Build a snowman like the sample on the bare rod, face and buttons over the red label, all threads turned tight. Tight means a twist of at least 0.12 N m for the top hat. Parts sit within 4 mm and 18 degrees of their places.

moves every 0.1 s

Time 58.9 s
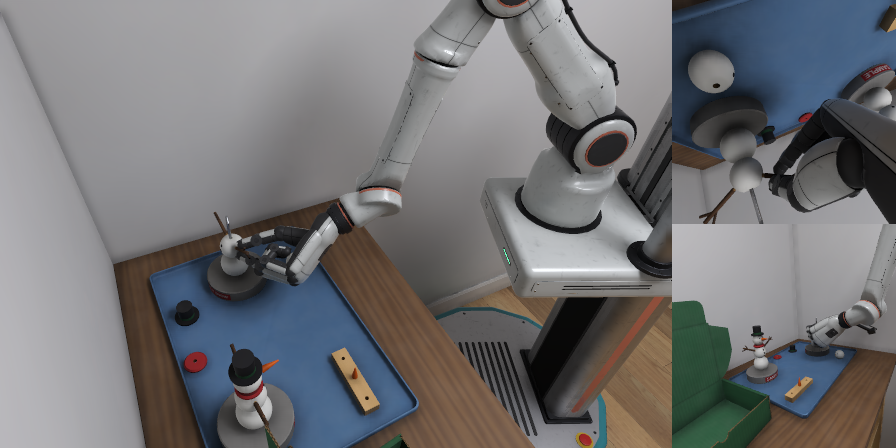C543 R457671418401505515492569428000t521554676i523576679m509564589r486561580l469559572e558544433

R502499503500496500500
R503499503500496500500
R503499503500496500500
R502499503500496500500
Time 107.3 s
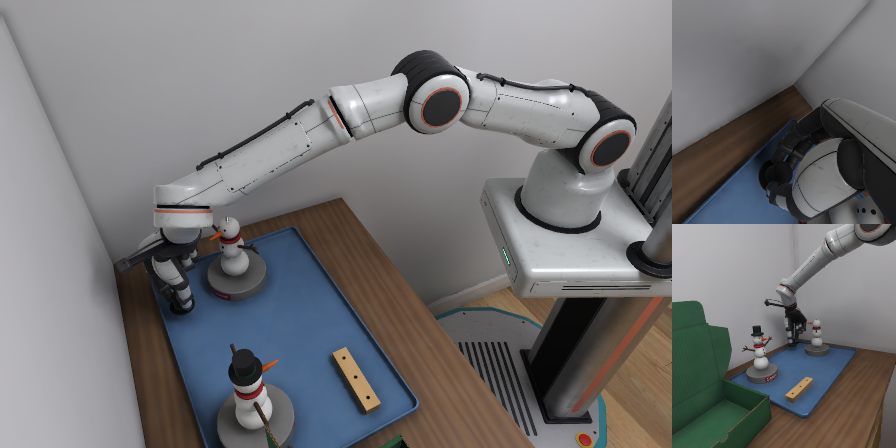C543 R423686402513598488428518567024t521544676i534589678m509590678r486558583l470558575e536580418

R503471503500470501500t501512497i499493498r500502498
R504472503500467500500r500502498l500501498
R504473503500468500500m499493498l500501499
R504475502499471501500r499502499
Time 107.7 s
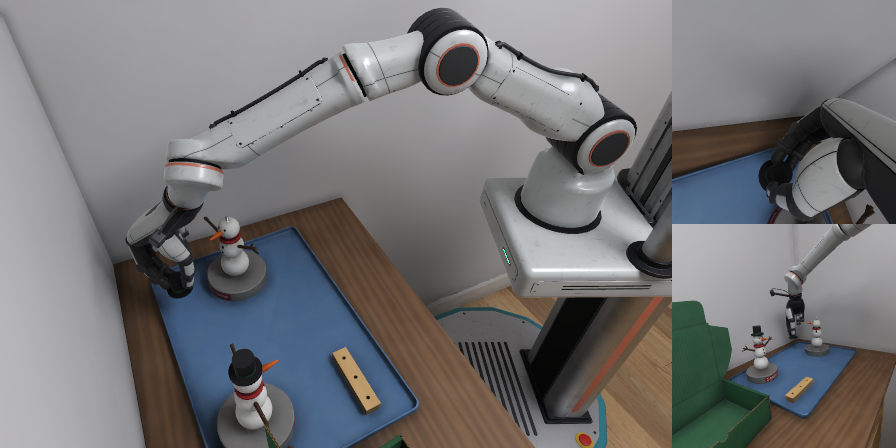C543 R424674403517599496405517527024t521544676i534589678m509590678r486560580l469559572e541567423

R504477503499474501500
R504479503499476500500
R503480502499477500500
R503481502499477500500
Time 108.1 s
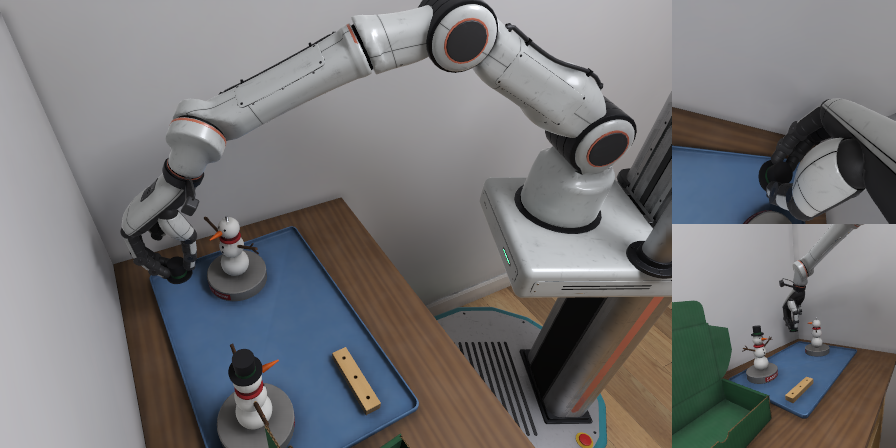C543 R426665404516599502402516490023t521544676i534589678m508589678r485561580l469559572e543561428

R504481502499476500500
R504480502498476499500
R504479502498476499500
R504479503499475500500
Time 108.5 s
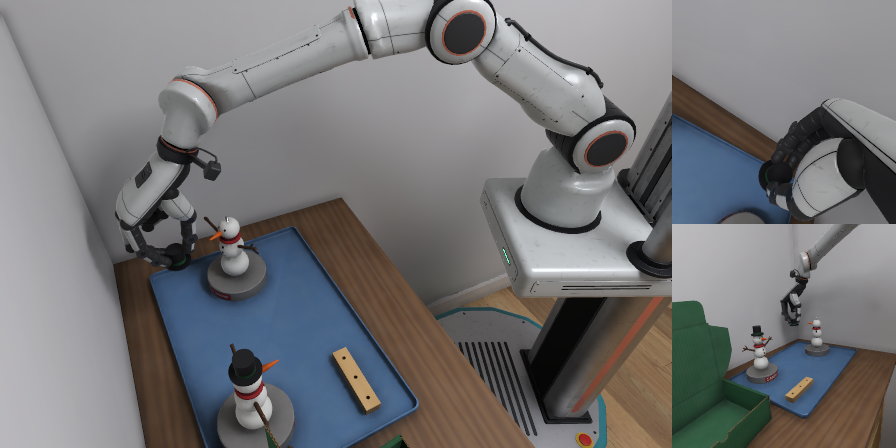C543 R427656405514599508412516455023t521544676i534589678m508589678r485561580l469559572e543560432

R506479503499473500500
R508480504499471499500
R509482506499471499500
R511485507499470499500
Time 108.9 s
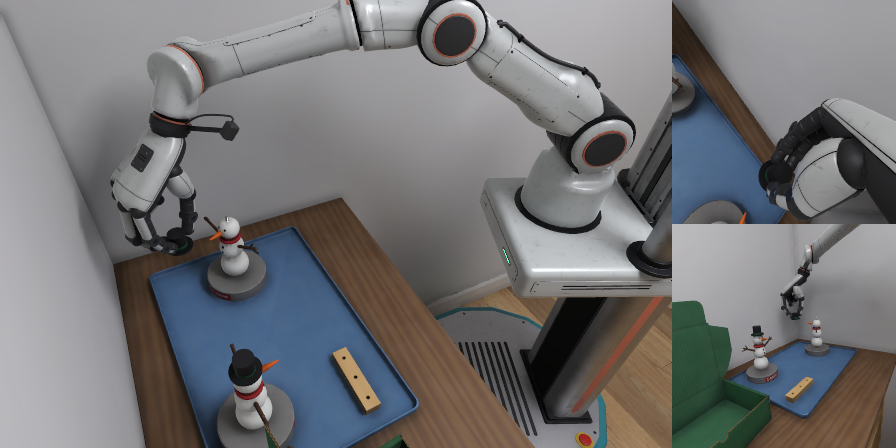C543 R429648407509599513438516423023t521544676i534589678m508589678r485561580l469559572e541563435

R514487510499469498500
R517492512499468498500
R520495514499467498500
R522497515499468498500
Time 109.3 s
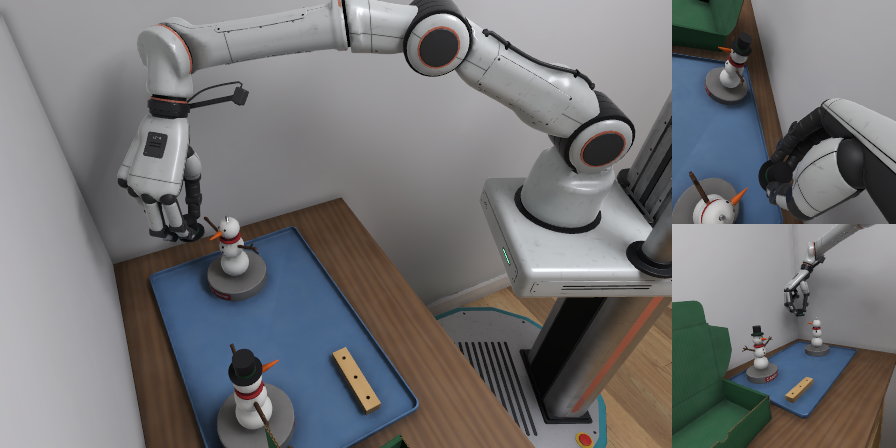C543 R434644411503599515476515404023t521544676i534589678m508589678r485561580l469559572e538569438

R523499516499468498500
R522500515500471498500
R520501514501474497500
R516501511501480497500
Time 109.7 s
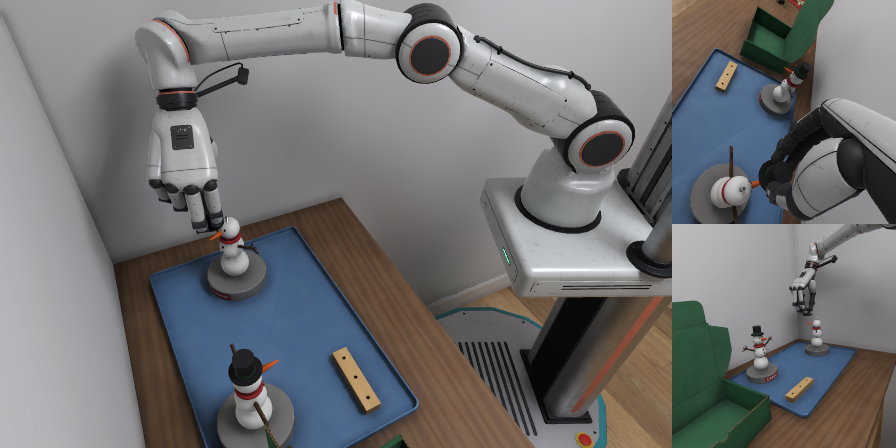C543 R443643418495599514526515405023t521544676i534589678m508589678r485561580l469559572e536573440

R512501507500487497500
R508501504500494498500
hold
hold
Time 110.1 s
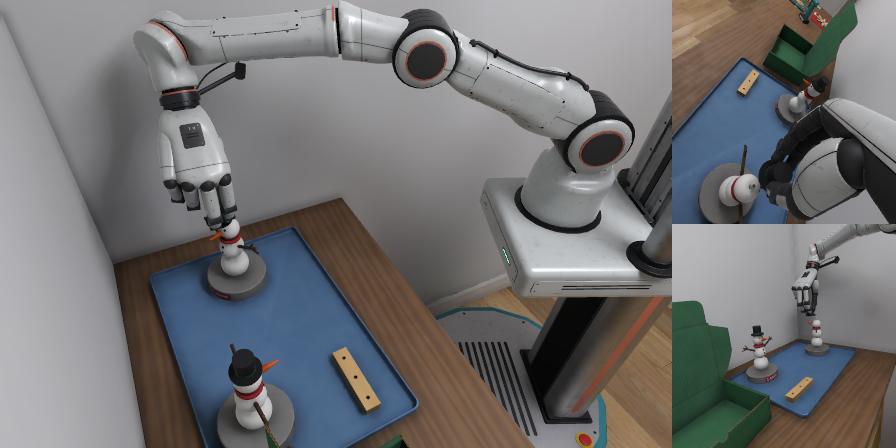C543 R445644420494599513538514409023t521544676i534589678m508589678r485561580l469559572e535575441

hold
R502499500501500499500
hold
R502500505500500500500
